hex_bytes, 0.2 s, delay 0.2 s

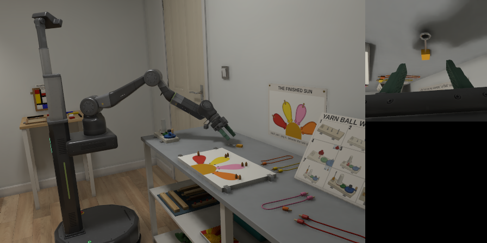R 247 492 1728, 60 71 -38, 53 0 85, 70. Base. Camera 551, -1 22 98, 100 6 0

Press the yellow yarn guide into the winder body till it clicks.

8068049008577F1836A1E800800800
